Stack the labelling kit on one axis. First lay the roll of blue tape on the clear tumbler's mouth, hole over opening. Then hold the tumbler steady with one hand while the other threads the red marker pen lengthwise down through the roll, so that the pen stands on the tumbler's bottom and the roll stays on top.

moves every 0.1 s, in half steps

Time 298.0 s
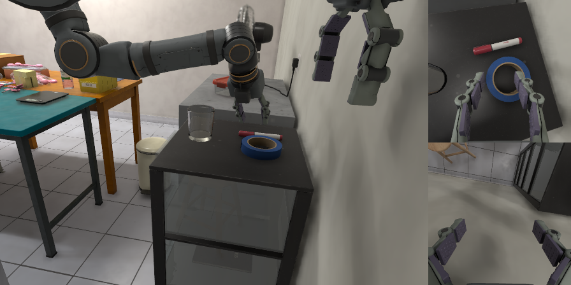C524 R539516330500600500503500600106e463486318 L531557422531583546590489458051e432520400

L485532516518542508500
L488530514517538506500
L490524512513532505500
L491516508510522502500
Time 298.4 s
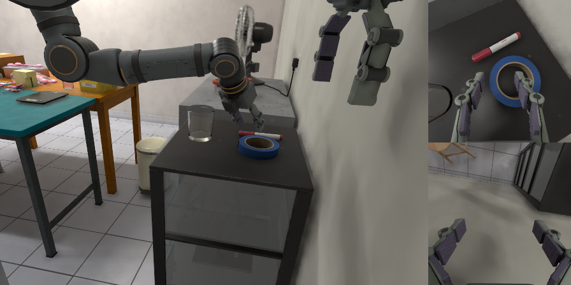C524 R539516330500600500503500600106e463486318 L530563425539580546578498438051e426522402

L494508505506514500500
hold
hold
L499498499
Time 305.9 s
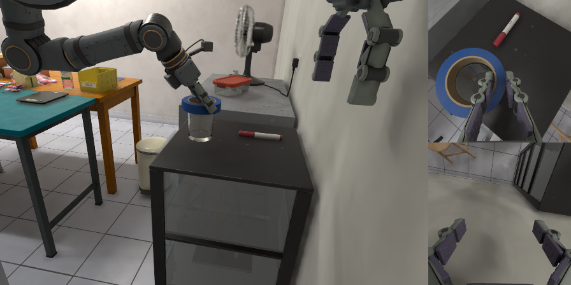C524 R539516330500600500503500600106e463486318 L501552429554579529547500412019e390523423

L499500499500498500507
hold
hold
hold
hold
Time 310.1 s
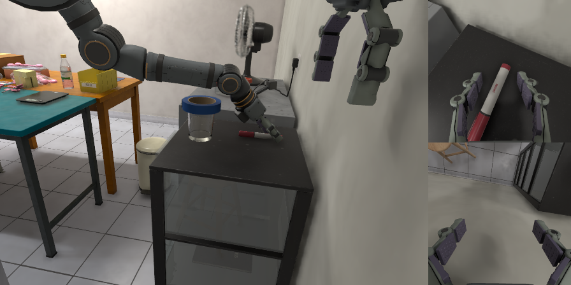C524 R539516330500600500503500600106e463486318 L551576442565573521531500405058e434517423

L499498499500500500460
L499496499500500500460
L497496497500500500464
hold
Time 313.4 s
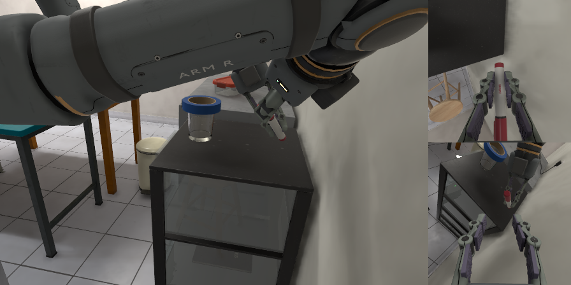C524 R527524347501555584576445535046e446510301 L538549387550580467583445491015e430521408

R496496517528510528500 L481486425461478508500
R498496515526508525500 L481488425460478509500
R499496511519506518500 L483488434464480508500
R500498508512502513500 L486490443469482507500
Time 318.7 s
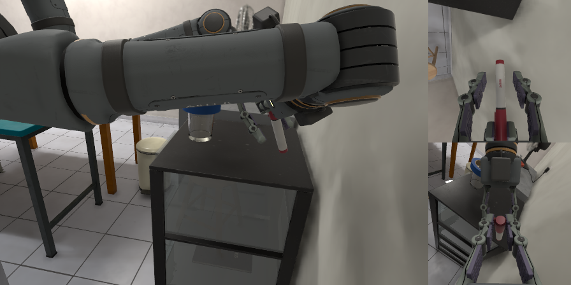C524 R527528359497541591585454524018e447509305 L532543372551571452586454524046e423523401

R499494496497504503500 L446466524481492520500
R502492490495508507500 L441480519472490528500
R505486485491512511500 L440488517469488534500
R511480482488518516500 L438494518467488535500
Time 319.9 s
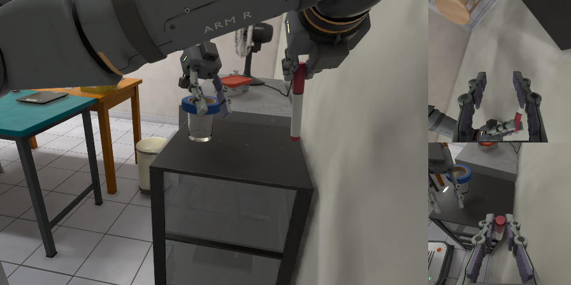C524 R536513357514555582599487493018e450505309 L502540383526563427583524550046e408520436

R527460503490526522500 L441506524471486537500
R524468500492518518500 L444506524473486538500
R517478498495512515500 L445506526473486538500
R510486496 L445508526473486538500
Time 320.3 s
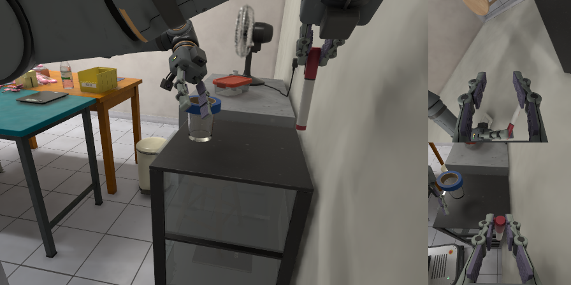C524 R541508358517561577598498481018e455500310 L493541388520555419571549551046e402514448

L446508527473486538500
R500494497 L446508527474486540500
R497496497500500500500 L448508529476486539500
L450508532476484539540
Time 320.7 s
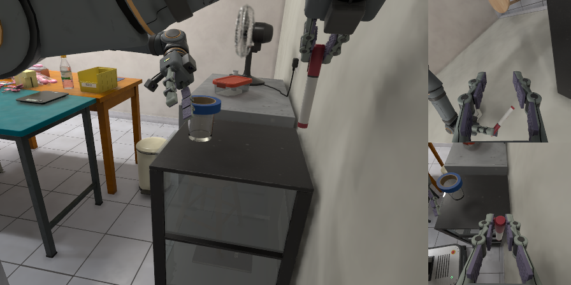C524 R542507358516562577598500479018e456499310 L484543393515546413553571547046e396506457

L452508533476484539540
L454508536476484539540
L456510538476484539540
L458510541476484539540
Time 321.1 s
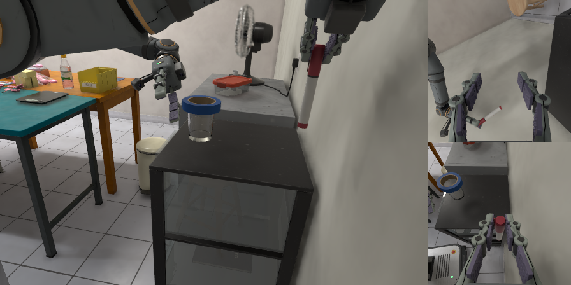C524 R542507358516562577598500480018e456499310 L477544399515537408530587540069e392498464

L460510545477484540535
L462510548477484540500
L465510551477482540500
L466512552477482537500
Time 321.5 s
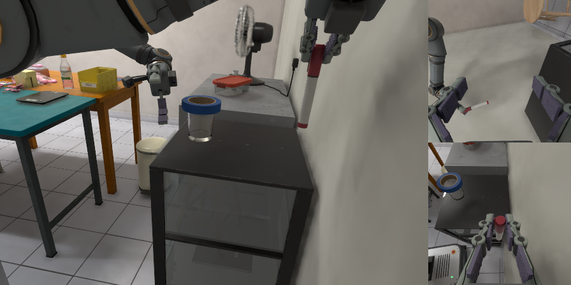C524 R542507358516562577598500480018e456499310 L471547407516528405505596529104e390493468

L468512554477482537500
L472512555477482537500
L473512557478480539500
L477512558478480539500
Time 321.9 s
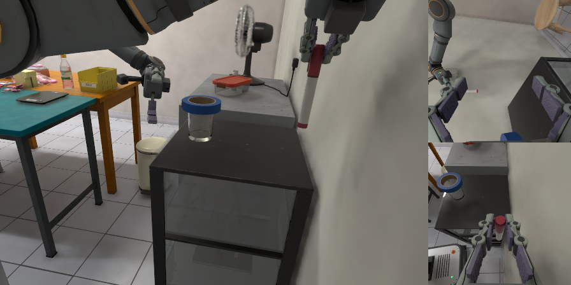C524 R542507358516562577598500480018e456499310 L466549417522519404481597515104e388490469

L477514558478480539500
L480514559477480537500
L483514559477478537500
L487514557478478539500
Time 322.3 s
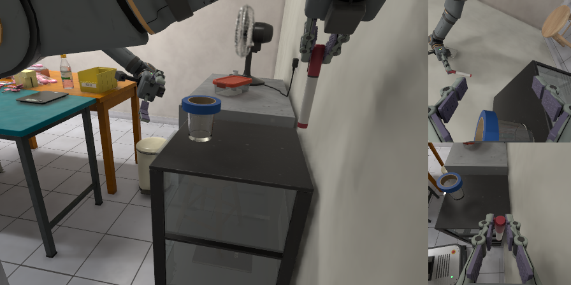C524 R542507358516562577598500480018e456499310 L463552427530512405458591499104e387490469

L490514558478478539500
L495514556478480539500
L497514557477480537500
L502514552478480539500
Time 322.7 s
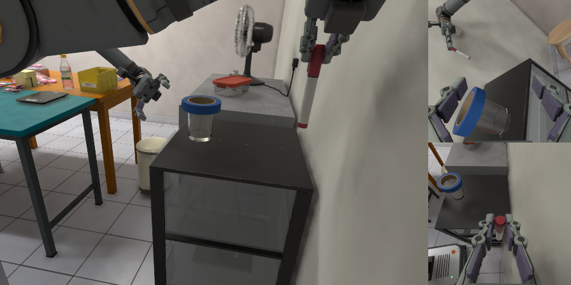C524 R542507358516562577598500480018e456499310 L462554438539508408440578481104e386492467

L506516551480478537500
L509516549481478539500
L515516546480480537500
L519516542480480540500
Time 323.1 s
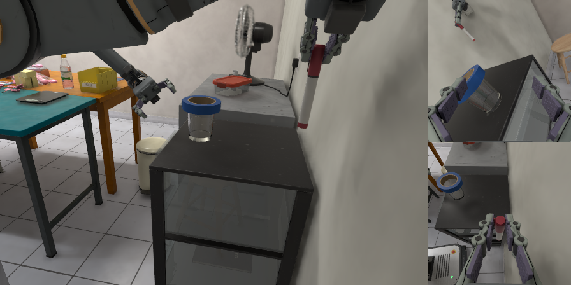C524 R542507358516562577598500480018e456499310 L464558447548508413428559465104e388495466

L527518538480480540500
L534518534481480542500
L540520529483482540500
L549520521483484540500
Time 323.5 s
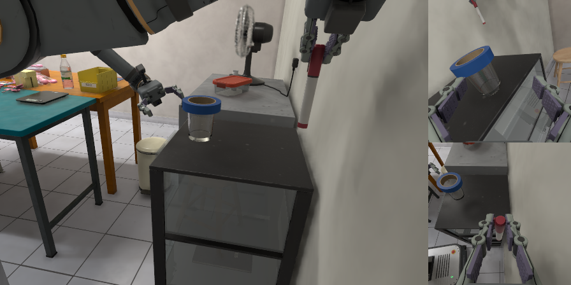C524 R542507358516562577598500480018e456499310 L469561453556510418421536451104e391498464

L556522511481484542500
L564520499481484539500
L566520489484486536500
L559516481487488531500
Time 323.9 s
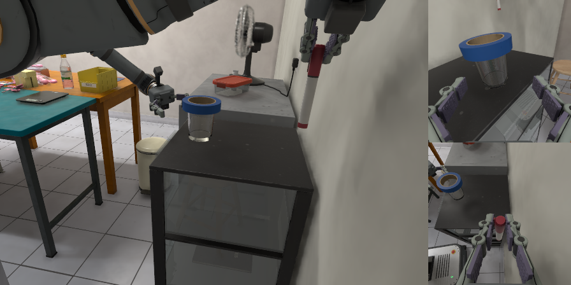C524 R542507358516562577598500479018e456499310 L480565454560514421420511441104e398503461

L546510482490492522500
L528506486495496513500
L512502492498498507500
hold
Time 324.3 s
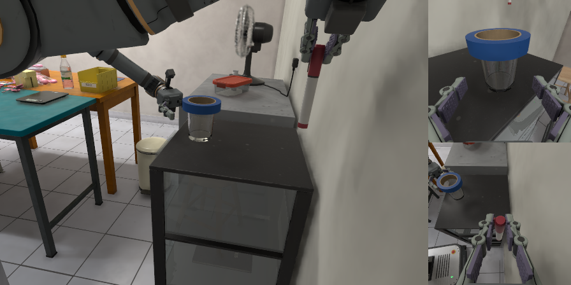C524 R542507358516562577598500480018e456499310 L486567452561517422421500438104e401505459

hold
L499496499
hold
hold
hold
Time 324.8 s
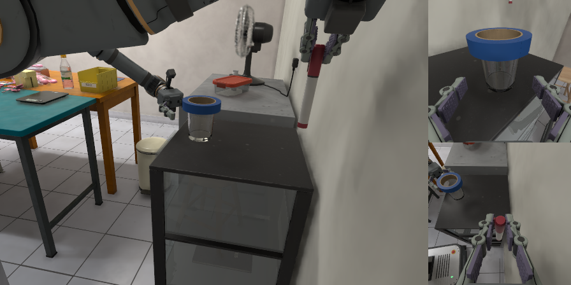C524 R542507358516562577598500480018e456499310 L487567452561518423421500438104e401505459

hold
R499498496
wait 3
L502500490
L509502481
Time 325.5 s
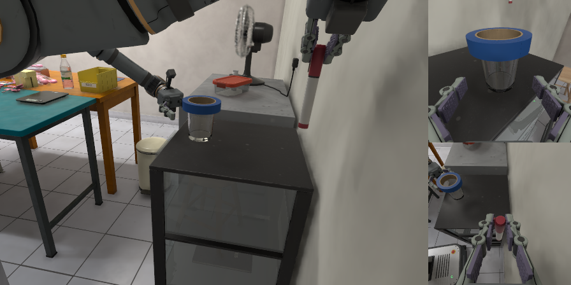C524 R542507357516562577598500480018e456499310 L487567451561518423421500438104e401505459

L526506463
L535508449
L538508447
L533508453
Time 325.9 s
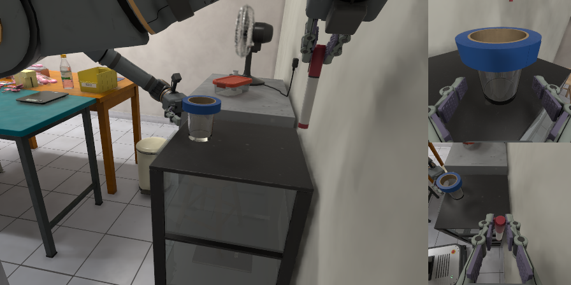C524 R542507357516562577598500480018e456499310 L493569444561517422421499438104e402508456

L524506464
L517504474
L509500483
hold
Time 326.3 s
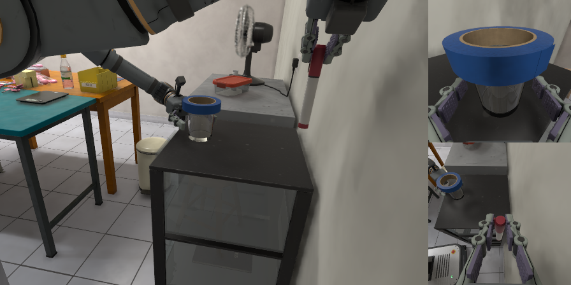C524 R542507357516562577598500480018e456499310 L496570440561518422421500438104e404510453

hold
L499496499501500499462
hold
L497498497
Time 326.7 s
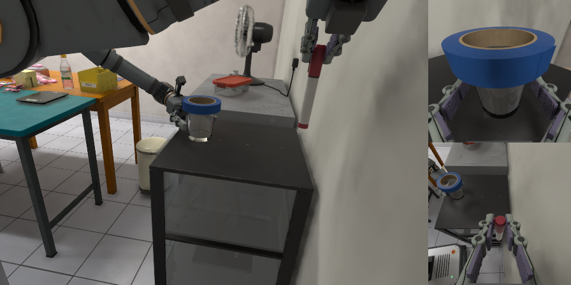C524 R542507357516562577598500480018e456499310 L496570439561518423421500438095e404510453

L497498497
hold
hold
hold
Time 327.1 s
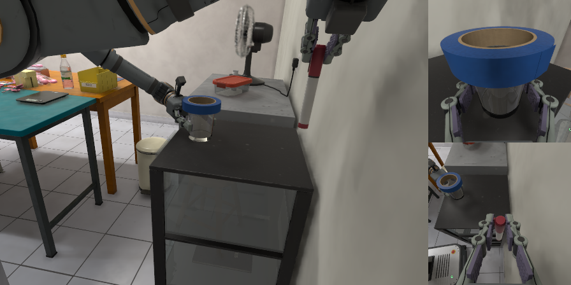C524 R542507357516562577598500480018e456499310 L496570439561518423421500438074e404510453

hold
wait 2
L497492497
L499484496
L505474487
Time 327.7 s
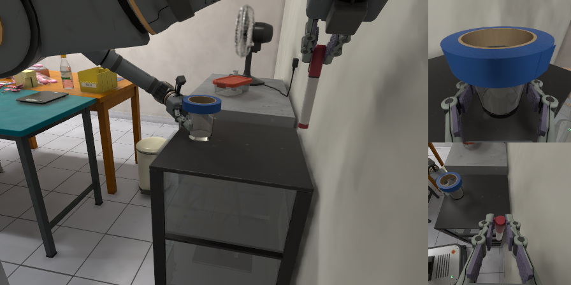C524 R542507358516562577598500480018e456499310 L496569439561518423421500438074e403510453

L512466475501502501500
L522464459503504503500
L531464445503506503500
L536468435503504503500
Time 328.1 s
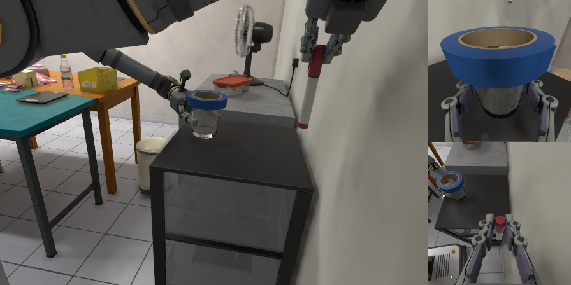C524 R542507358516562577598500480018e456499310 L500564432559520422420500440074e401509455

L539472430503504503500
L539478430
L539482430
L539486430
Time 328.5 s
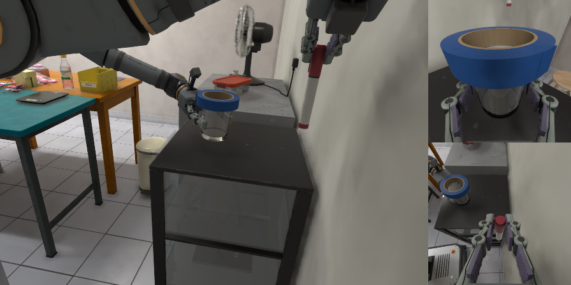C524 R542507357516562577598500480018e456499310 L507561421557522421419499441074e403512451

L539486427
L539490427
L539490427
L539494427
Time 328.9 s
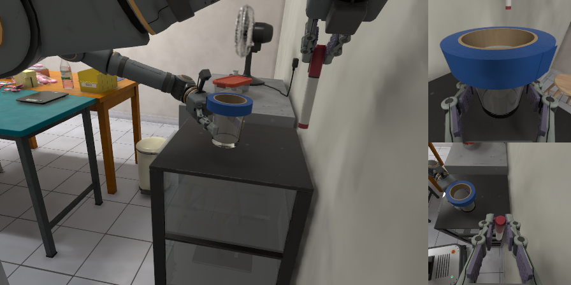C524 R542507357516562577598500480018e456499310 L515560409557521421419499441074e406516444

L539496427
L539496427
L537498428
L537498428501498499500
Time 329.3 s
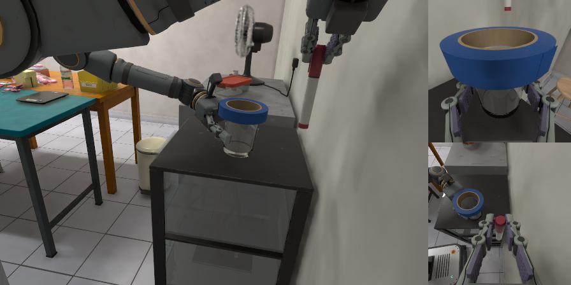C524 R542507357516562577598500480018e456499310 L522560396557521421419499441074e411520435

L539498427
L537498425
L537498425
L536500427500498500500
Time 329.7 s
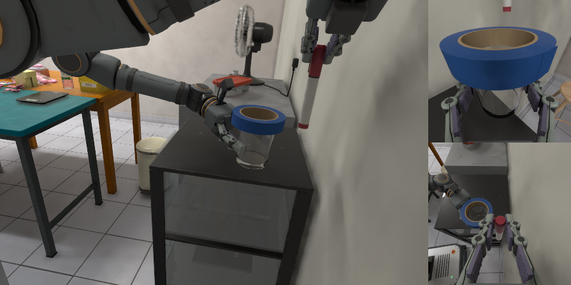C524 R542507357516562577598500479018e456499310 L528560384558521422420500440074e417522425

L536502427
L537502428
L536502427500498500500
L536502427
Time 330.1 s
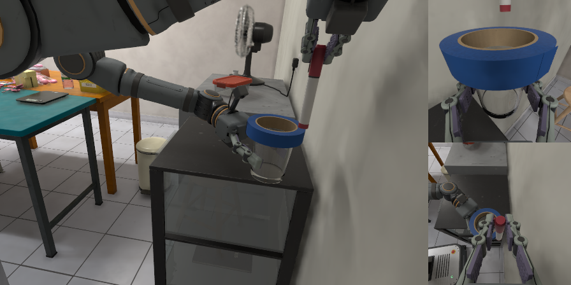C524 R542507357516562577598500479018e456499310 L535561372559521422420500440074e423523415

L534502428499498499500
L531502436497498497500
L527502446497498497500
L519500461497498497500
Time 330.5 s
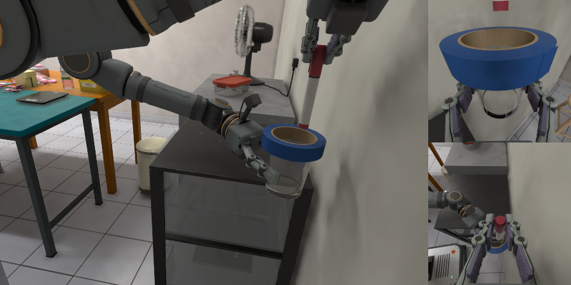C524 R542507357516562577598500479018e456499310 L541562361560519422421500439074e430521408

L511498474497498497500
hold
hold
hold
L497498500
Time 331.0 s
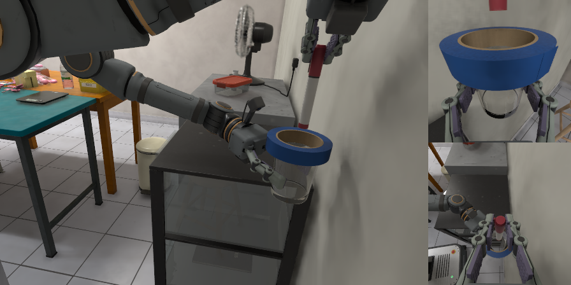C524 R542507357516562577598500480018e456499310 L542562359561518423421500438074e432520406

hold
hold
hold
R494506500
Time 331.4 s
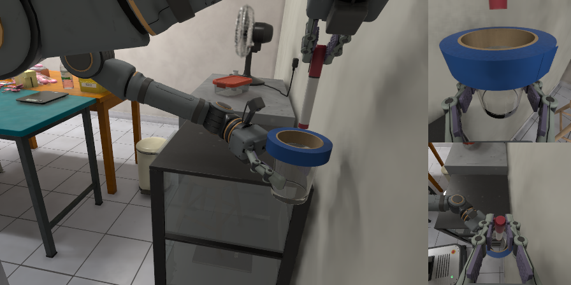C524 R542507357516562577598500480018e456499310 L542563359561518423421500438074e432520406

R494520500
R494544500
R497564500
R497584500
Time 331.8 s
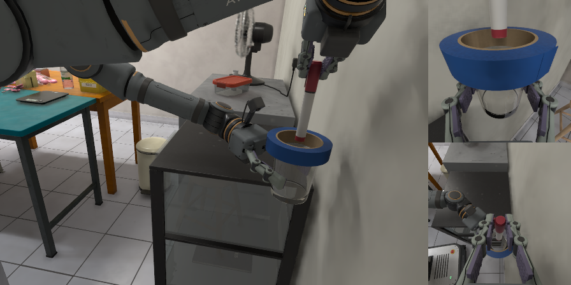C524 R542515357516562577598500480018e454501310 L542563359561518423421500438074e432520406

R497596500
R496600498
R496596498
R496576498
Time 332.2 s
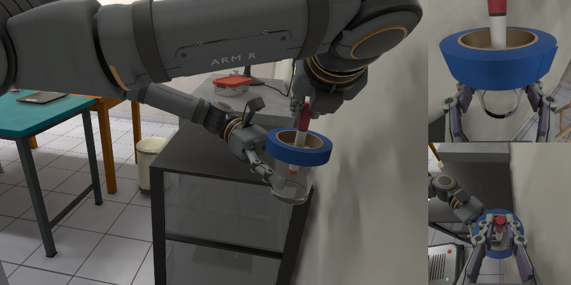C524 R542532357516561577598500480018e451504309 L542563359561518423421500438074e432520406

R496556498
R496538498
R496526498
R497518500
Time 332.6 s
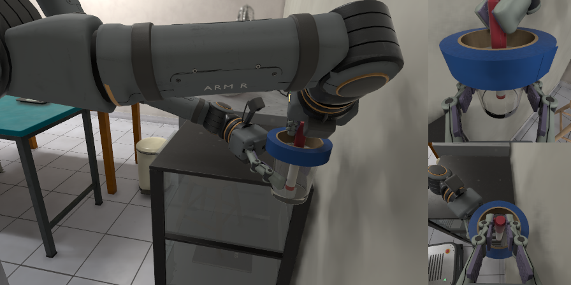C524 R542539357516562577598500480018e451505309 L542563359561518423421500438074e432520406

R497514500
hold
L499492499499500499500
hold
hold
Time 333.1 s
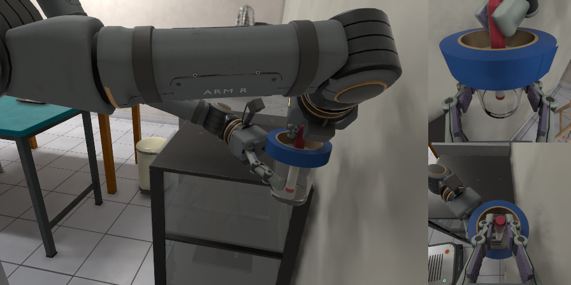C524 R542540357516561577598500480018e451505308 L542563359561518423422500438074e432520406

R494504500
hold
R494502500
R496498501
R496496501499500501518
hold
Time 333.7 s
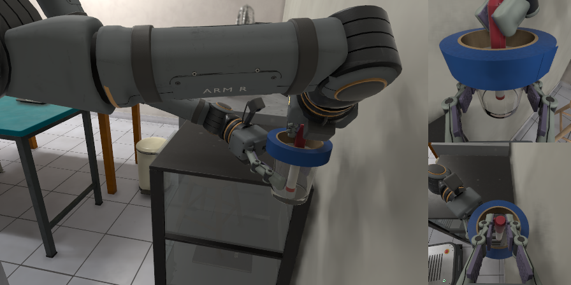C524 R542539357517562577598499479019e451505309 L542563358561518423421500438074e432520405

hold
hold
hold
hold
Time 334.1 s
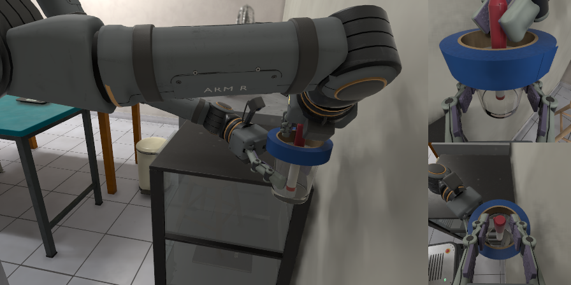C524 R542540357516562577598500480036e451505309 L542562358561517423421500438074e432520405

R496492498
R495486494
R494472487500500500534
R492456480
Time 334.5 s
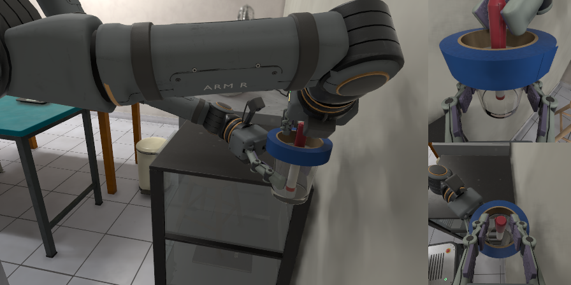C524 R542538357516562577598500479036e451505308 L542563359561517423421500438074e432520405

R489444461 L494496503
R483444434 L493496507
R480452418 L486494518
R478460417 L480494529500502500500
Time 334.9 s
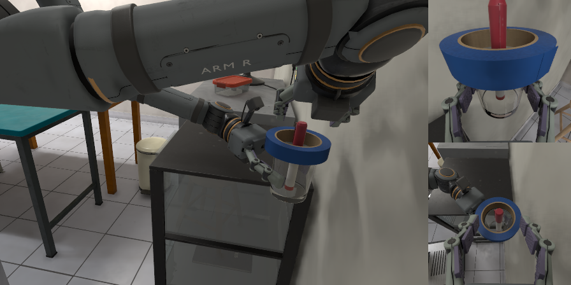C524 R540529348516562577598500479070e449507304 L542562360561518423421500438074e431520406

R482470433 L472492544
R487478453 L465492559
R493486474 L458492573499502499500
R495492488 L455492579499502499500
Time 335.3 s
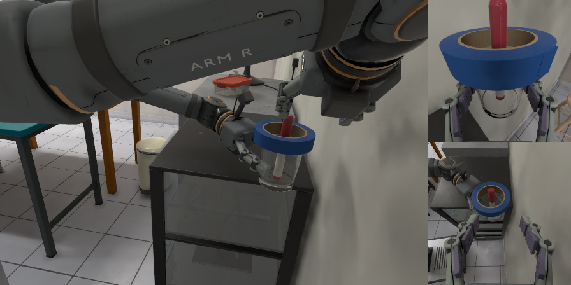C524 R538525338516562577598500479070e449508297 L537562369560518422421500439074e426522412

L455490579
L454492577500502500500
L454492577
L451494577500502500500
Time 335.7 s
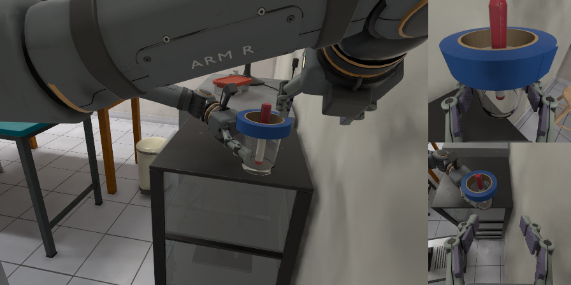C524 R538525338516562577598500480070e449507297 L529561382559518422420500440074e419523422

L452494579499502499500
L452494579
L452494579
L452496579500502500500
